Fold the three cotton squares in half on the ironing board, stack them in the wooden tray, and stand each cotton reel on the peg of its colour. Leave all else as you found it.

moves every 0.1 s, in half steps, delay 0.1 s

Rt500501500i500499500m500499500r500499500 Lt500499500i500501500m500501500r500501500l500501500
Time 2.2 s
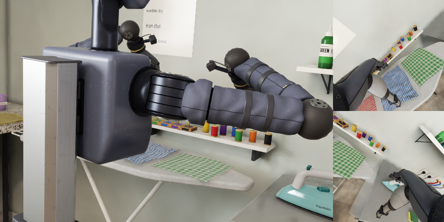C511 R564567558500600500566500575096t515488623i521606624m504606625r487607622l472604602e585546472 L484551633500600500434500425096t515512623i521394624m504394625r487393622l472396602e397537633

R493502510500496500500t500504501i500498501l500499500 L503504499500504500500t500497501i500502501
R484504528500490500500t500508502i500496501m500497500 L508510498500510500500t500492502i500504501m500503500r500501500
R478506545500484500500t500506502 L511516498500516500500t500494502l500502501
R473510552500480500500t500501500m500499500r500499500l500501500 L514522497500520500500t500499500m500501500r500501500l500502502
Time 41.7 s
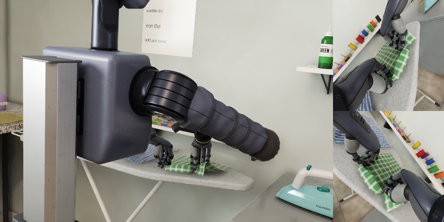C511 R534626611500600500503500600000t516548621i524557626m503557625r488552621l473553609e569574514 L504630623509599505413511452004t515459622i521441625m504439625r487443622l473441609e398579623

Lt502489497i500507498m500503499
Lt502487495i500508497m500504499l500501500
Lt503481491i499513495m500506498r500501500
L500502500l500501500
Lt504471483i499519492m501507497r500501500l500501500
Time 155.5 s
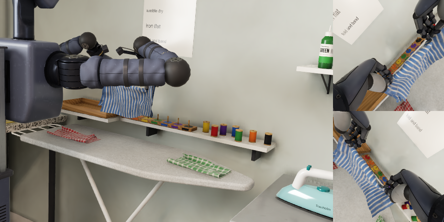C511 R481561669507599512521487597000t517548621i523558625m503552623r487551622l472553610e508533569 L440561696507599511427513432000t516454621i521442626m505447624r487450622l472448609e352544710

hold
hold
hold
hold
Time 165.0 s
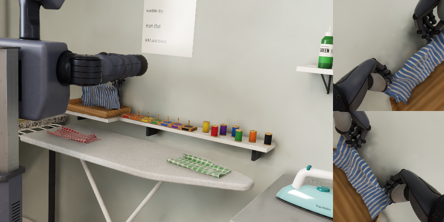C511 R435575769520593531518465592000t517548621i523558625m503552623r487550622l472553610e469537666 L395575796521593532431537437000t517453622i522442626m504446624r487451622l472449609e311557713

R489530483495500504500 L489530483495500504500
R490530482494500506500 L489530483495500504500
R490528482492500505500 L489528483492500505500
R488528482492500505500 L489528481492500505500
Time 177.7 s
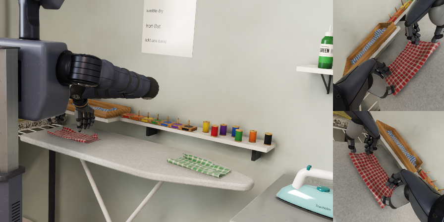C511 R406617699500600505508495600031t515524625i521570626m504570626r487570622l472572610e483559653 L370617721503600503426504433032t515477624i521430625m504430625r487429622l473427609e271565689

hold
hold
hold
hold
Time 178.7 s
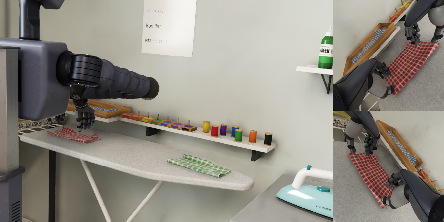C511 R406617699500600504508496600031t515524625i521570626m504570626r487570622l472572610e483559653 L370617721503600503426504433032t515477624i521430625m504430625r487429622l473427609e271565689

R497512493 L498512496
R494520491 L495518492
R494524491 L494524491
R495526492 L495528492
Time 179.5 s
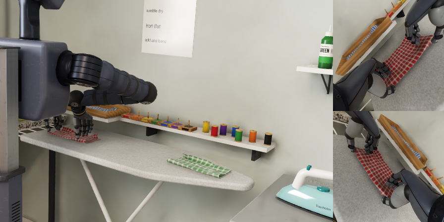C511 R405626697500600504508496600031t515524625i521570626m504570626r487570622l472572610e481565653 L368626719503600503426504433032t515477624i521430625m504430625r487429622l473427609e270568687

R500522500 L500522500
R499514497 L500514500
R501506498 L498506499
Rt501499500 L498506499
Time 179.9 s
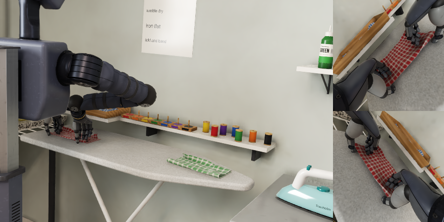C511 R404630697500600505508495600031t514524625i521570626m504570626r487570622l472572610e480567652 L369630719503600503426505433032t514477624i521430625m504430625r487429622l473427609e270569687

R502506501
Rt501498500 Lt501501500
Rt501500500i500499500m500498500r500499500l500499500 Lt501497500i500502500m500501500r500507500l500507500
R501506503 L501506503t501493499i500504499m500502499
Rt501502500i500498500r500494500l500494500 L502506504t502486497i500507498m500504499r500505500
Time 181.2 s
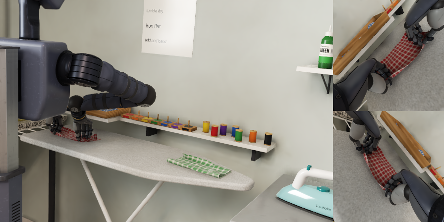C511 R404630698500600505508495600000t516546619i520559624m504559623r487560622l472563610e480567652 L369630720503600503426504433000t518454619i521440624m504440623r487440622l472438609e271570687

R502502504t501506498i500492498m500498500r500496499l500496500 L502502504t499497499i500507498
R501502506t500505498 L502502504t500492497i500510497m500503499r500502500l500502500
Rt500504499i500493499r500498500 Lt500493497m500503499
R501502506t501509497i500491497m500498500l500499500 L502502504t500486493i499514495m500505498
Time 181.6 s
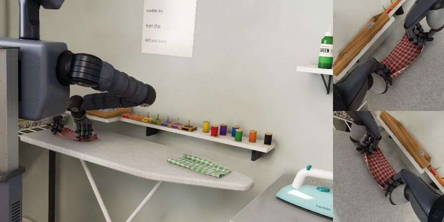C511 R405630698500600505508495600000t517545620i521557624m504557623r487556621l472558610e480566653 L370630720503600503426505433000t518454620i521441624m504442623r487443622l472441609e272570687

R501502506r500498500l500498500 Lt500485493r500501500l500501500
Rt501514494i499489496m500497499 L502504504t502478488i499518493m500507497
R499502504m500497499r500498500l500498500 L502504504t502477487i499519492r500501500
R501504506t502520490i499485494m500495498 L502502504t502475485i499521491m501508497r500501500l500501500
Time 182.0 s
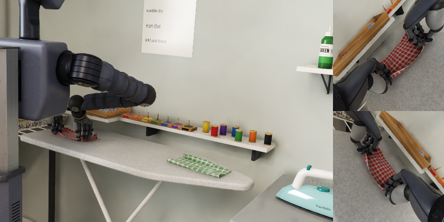C511 R405630699500600505508495600000t517545621i521557625m504555623r487554622l472556610e480566653 L370630720503600503426505433000t518454620i521440624m504443623r487444622l472442609e272570688

R501504506i499484494 Lt502474485i499522491m501508497r500501500
R501502506t503527484i499480491m501494497r500499500 L502504504r500501500l500501500
R501504506t504529482i498479490m501493497l500499500 L502504504m500509497r500502500l500501500
Rt505529482i500478490r500499500 Lt502477486i491519492m500509496r500502500l500502500
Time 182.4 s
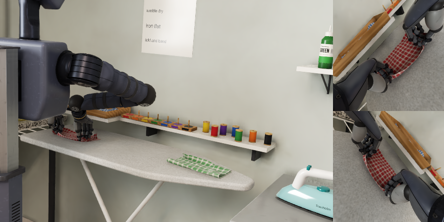C511 R405630700500600505508495600000t516546621i519557625m504554623r487553622l472555610e480566653 L371630721503600503426505433000t518449618i530444624m504444624r487446622l472443609e273571688

Lm500510496r500502500l500502500
R499504502t503528483m500493497r500499500l501499500 Lt503477486i492520491r500502500l500502500
Li495522490
Ri495478490r500499500l500499500 Lt506477486i497523490m502510496l500501500
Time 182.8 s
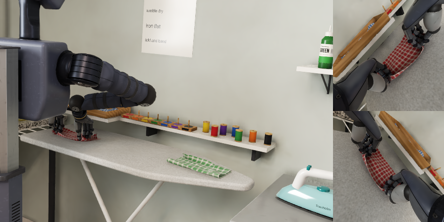C511 R405630700500600505508495600000t518548620i524556625m504552623r487552622l472554610e480566653 L371630721504600503426505433000t514448618i521442625m503444624r487448622l472445609e273571688

Rt503528483m501493497r500499500l500499500
L498504503t506476485i498524489m502511495r500501500l500501500
Ri496477489r500499500l500499500 Ll500501500
Rt503529482m501493497r500499500l500499500
R501498503 L499498504
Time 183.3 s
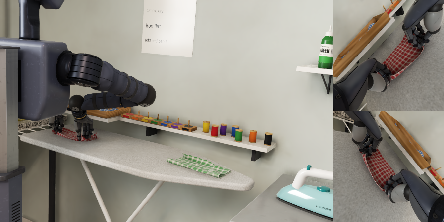C511 R405630700500600505508495600000t517549620i523557625m504552623r487551622l472553610e480566653 L371630721504600503426505433000t514448619i522442625m504444625r487449622l472447609e273571688

R503490502i497476489r500499500 L499490504
R502480504m501492496l500499500 L501482506
R501474503 L502474504
R501472503m501491496 L502472504
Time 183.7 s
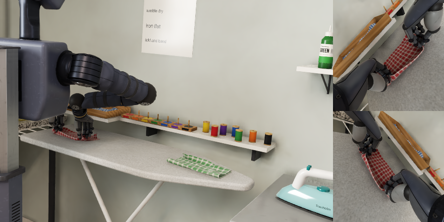C511 R405628700500600504508496600000t517549621i523557626m504552624r487550622l472552610e480565653 L371628722503600503426504433000t514448619i522442626m504444625r487449622l472447609e273570689

R503472502i496476488 L502470504
R504472505t504529481 L502472504
R502474504e502492501 L503476502
R501478503 L502478501
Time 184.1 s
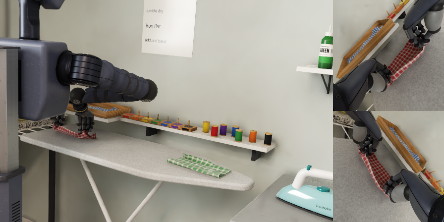C511 R406621701500600505508495600000t517549621i523557626m505552624r487550622l472551610e482561654 L372621723503600503426504433000t514448619i522442626m504444625r487449622l472447609e273567690

R502484501i496475488r500499500 L501482503
R502490501 L502490501
R500496500
hold
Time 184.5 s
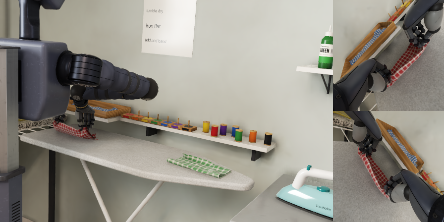C511 R406618702500600504508496600000t517549621i523556626m505552624r487549622l472551610e482560654 L372618723503600503426504433000t514448619i522442626m504444625r487449622l472447609e273567690

Rl500499500
hold
Rt503530481m500491495
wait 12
R503492502 L501490503
R506482506 L503480507
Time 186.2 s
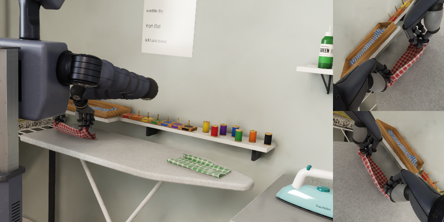C511 R406618702500600504508496600000t517549621i523557626m505552624r487549622l472550610e482559654 L372618723503600503426504433000t514448619i522442626m504444625r487449622l472447609e273566691

R505476508 L506476509
R505474508 L506474509
R506472509 L506472509
R507468512 L505468510
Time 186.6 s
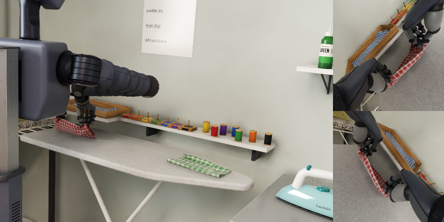C511 R407613703500600504508496600000t517549621i523557626m505552624r487549622l472550610e483556654 L373612725503600503426504433000t514448619i522442626m504444625r487449622l472447609e274565692

R507466512 L507466512
R508464513 L507464512e507480514
R508464513 L507464514e507482514
R507462514 L506462516
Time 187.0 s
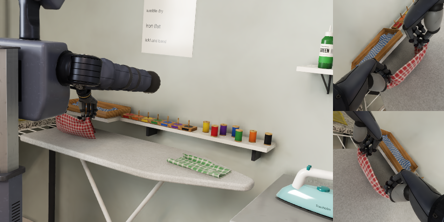C511 R408606706500600504508496600000t517549621i523557626m505552624r487549622l472550610e484552654 L375606727503600503426504433000t514448619i522442626m504444625r487449622l472447609e275563694

R506460516 L507458514
R506456516 L507456514
R505454515501500498500 L506454516
R504452517 L504452517503500499500
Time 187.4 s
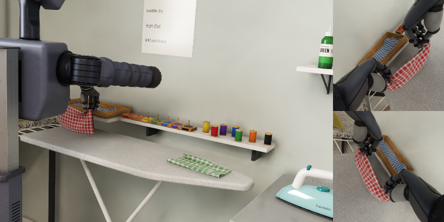C511 R410597709500600504508496600000t517549621i523557626m505552624r487549622l472550610e485547655 L376597730503600503426504433000t514448619i522442626m504444625r487449622l472447609e278560697

R504450517502500497500 L504450517504500498500
R504448517503500495500 L502448518504500498500
R502448518503502495500 L502448518504500498500
R501450520505502496500 L501450520507500497500
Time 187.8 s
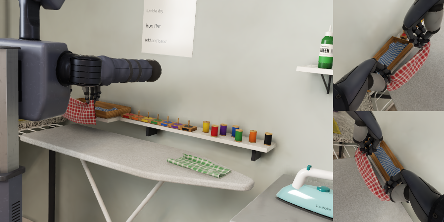C511 R411586713503600506508494599000t517549621i523557626m505552624r487549622l472550610e484540656 L377586734504600505426507433000t514448619i522442626m504444625r487449622l472447609e280557699

R502454523505500496500 L504454524507500497500
R503458525505500496500 L505458525507500497500
R506462528505500496500 L505462529
R508466532505500496500 L505466532505500496500
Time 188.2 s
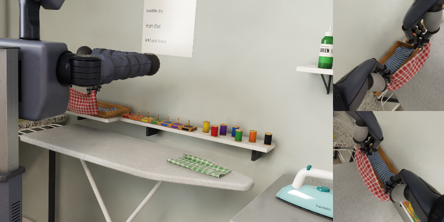C511 R412575719506599510508490599000t517549621i523557626m505552624r487549622l472550610e481533658 L378575740507599510426512434000t514448619i522442626m504444625r487449622l472447609e282553702

R508470539505500496500 L508470539507500497500
R509470544506500494500 L509470544507500497500
R512472548508500495500 L512472548508500495500e520488513
R512474551507500497500 L512474551508498495500
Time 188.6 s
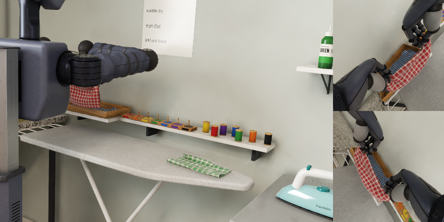C511 R414568728509599514508486599000t517549621i523557626m505552624r487549622l472550610e479529659 L380568750509599514426516434000t514448619i522442626m504444625r487449622l472447609e286551705

R512478551507500497500 L512478551506498494500
R513482549508500495500 L513484549505500496500
R516490549508500495500 L513488549507500497500
R516494546507500497500 L514494548508500495500
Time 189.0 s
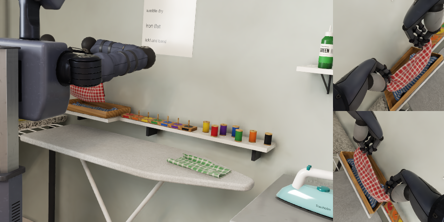C511 R416564738512598518507481598000t517549621i523557626m505552624r487549622l472550610e477528660 L383564759512598517427520435000t514448619i522442626m504444625r487449622l472447609e290551707

R517498544507500497500 L516498546508500495500
R515500543508500495500 L515500543507500497500
R516504541505500496500 L514500540507500497500
R514504540505500496500 L514502540505500496500
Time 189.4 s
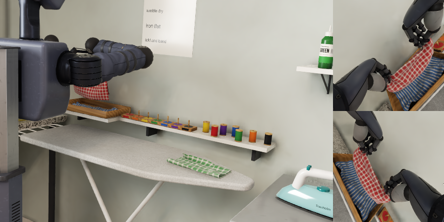C511 R420563748514596522507476597000t517549621i523557626m505552624r487549622l472550610e474528662 L386563770514596522428525436000t514448619i522442626m504444625r487449622l472447609e295551709

R515504539507500497500 L515504539505500496500
R517504537507500497500 L515504539507500497500l500501500
R515506536507500497500 L515506536507500497500
R514506533505500496500 L514508533505500496500
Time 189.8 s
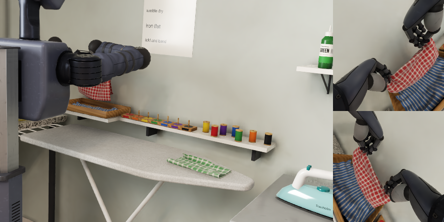C511 R424564758517595526506472596000t517549621i523557626m505552624r487549622l472550610e471530664 L390564780517595526428530437000t514448619i522442626m504444625r487449622l472448610e302552711

R515508531504500498500 L513508532505500496500
R514508530504500498500 L514508530505498496500e520500506
R513510528504500498500 L513510528504498498500e515500503
R512510525504500498500 L512510525504500498500e517500504
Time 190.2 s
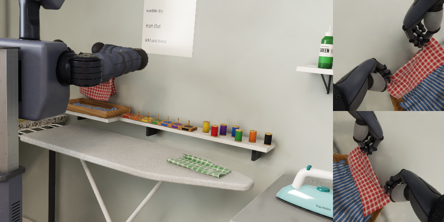C511 R427566766519594529505470595000t517549621i523557626m505552624r487549622l472550610e468532666 L393566787519594529429534438000t514448619i522442626m504444625r487449622l472448609e307553712

R512510522504500498500e491516506 L512510522504500498500
R509508520504500498500 L509508520504500498500
R505506510 L505506510
hold
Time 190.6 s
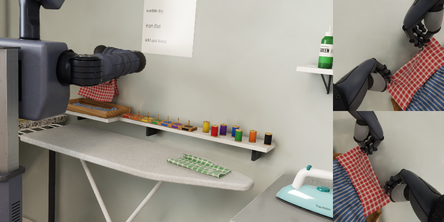C511 R429568770520593531505468594000t517549621i523557626m505552624r487549622l472550610e467534667 L396568792520593531430536439000t514448619i522442626m504444625r487449622l472448609e309553713

hold
hold
hold
hold
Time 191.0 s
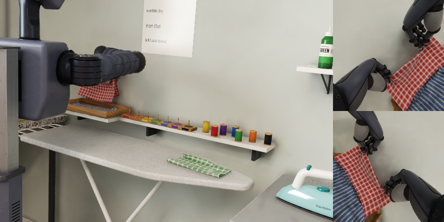C511 R429568770520593531505467594000t517549621i523557626m505552624r487549622l472550610e467534667 L396568792520593531430536439000t514448619i522442626m504444625r487449622l472448609e310553713

hold
hold
hold
hold
hold
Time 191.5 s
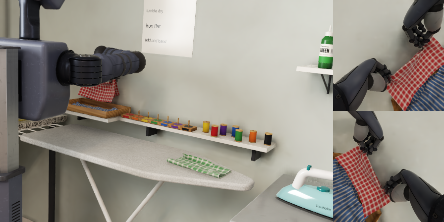C511 R429568770520593531505467594000t517549621i523557626m505552624r487549622l472550610e467534667 L396568792520593531430536439000t514448619i522442626m504444625r487449622l472448609e310553713

R502504504504500498500 L501504503503500499500
R504508505507500497500 L504508505505500496500
R506512506508500495500 L507510507509500494500
R507514507509500494500 L507512507509500494500
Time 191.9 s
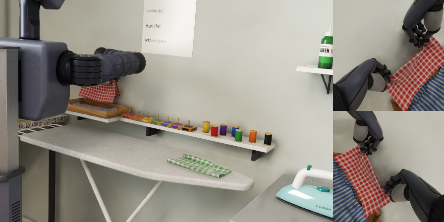C511 R430569772522591535504463593000t517549621i523557626m505552624r487549622l472550610e467535667 L397569793523591535431540440000t514448619i522442626m504444625r487449622l472448609e309555713

R509516508510502492500 L507516507510500495500
R509516508512500493500 L508516510512500493500
R508516510512500493500 L510516511513500492500
R511516509512500493500 L511518509512500493500t506475484m501512494
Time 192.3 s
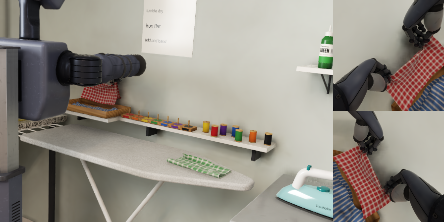C511 R432572774526587541502457590000t517549621i523557626m505552624r487549622l472550610e468537667 L398573795526587541433547443000t514448619i522442626m504444625r487449622l472448609e309558712

R509516508512500493500 L509516508510500492500
R507516507509500494500 L507514507510500492500r500501500
R506512506508500495500 L506512506508500495500
R504508505508500495500 L506510506507500497500
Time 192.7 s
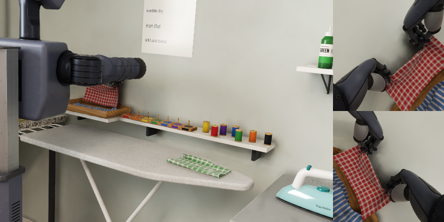C511 R434576776531583547500450587000t517549621i523557626m505552624r487549622l472550610e468541666 L400576797531582547435555447000t514448619i521442626m503444625r487450622l472448609e310562711

R503506502 Li498525489
L501502498501500498500
hold
hold
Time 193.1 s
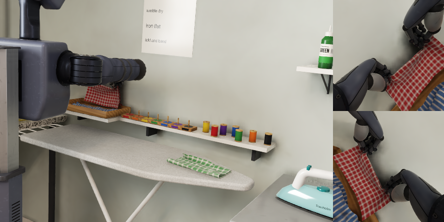C511 R435577776532581549499448585000t517549621i523557626m505552624r487549622l472550610e468542666 L401577798532581549436557448000t515449619i522442626m503444625r487450622l472448609e310564710

L500498500i497525488
hold
hold
Lm502513494
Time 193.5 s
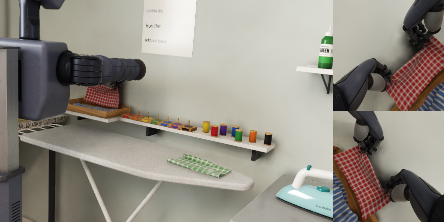C511 R435577776532581549499448586000t517549621i523557626m505552624r487549622l472550610e468542666 L401577798532581549436557448000t515448619i523442626m503444625r487450622l472448609e310564710

hold
hold
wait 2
R499506497499500502500 L499506497499500502500
R498514496496500502500 L498514496496500502500
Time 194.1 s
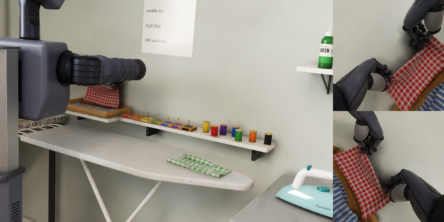C511 R435577776532581549499448586000t517549621i523557626m505552624r487549622l472550610e468542666 L401577798532581549436557448000t516449619i524443626m505444626r487450622l472448609e310564710

R499518494493500503500 L496520495495500504500
R497520493493500503500 L497520493495500504500
R495518492494500506500 L497518491492500505500
R495516490494500506500 L495516490492500505500
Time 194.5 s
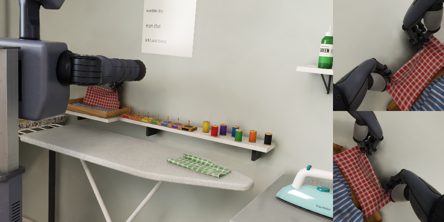C511 R434581775530584545501452588000t517549621i523557626m505552624r487549622l472550610e468543666 L400581797530584546434553446000t516449619i524443626m505444626r487450622l472448609e310565710

R494514487492500505500 L493512488492500505500
R493512486490500505500 L493512486491500506500
R492510487490500505500 L492510487490500508500
R491510485490500508500 L491510485488500507500
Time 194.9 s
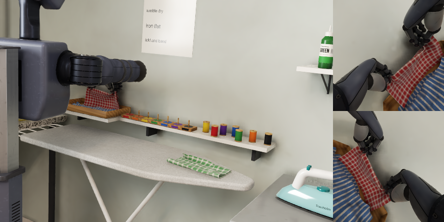C511 R432584772526588540503458591000t517549621i523557626m505552624r487549622l472550610e468543666 L399584794526588540432546443000t516449619i524443626m505444626r487450622l472448609e309564710

R489510483490500508500 L489510483488500507500
R489510481488500507500 L488510482488500507500
R489512481488500507500 L488510482488500507500
R489512483488500507500 L489514481488500507500
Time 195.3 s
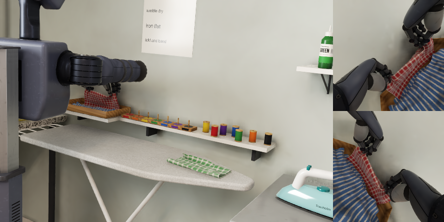C511 R430587769521592534504465593000t517549621i523557626m505552624r487549622l472550610e469543666 L396587790522592533430539439000t516448619i524443626m505444626r487450622l472448609e307563710

R488516482488500507500 L489516481488500507500
R489516481488500507500 L489516481488500507500
R489516481487500508500 L489516481487500508500
R489514481487500508500 L489516481487500508500
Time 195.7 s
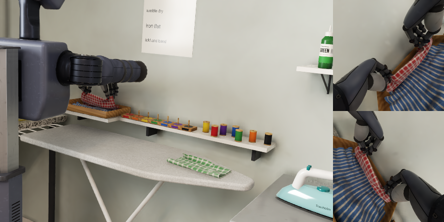C511 R427590764517595526506473596000t517549621i523557626m505552624r487549622l472550610e469544666 L394590786517595525429530436000t516448619i524443626m505444626r487450622l472448609e306563710

R489516481488500507500 L488514482490500508500
R489516481488500507500 L488514482488500507500
R488514482488500507500 L489516481488500507500
R489514483488500507500 L489514483488500507500
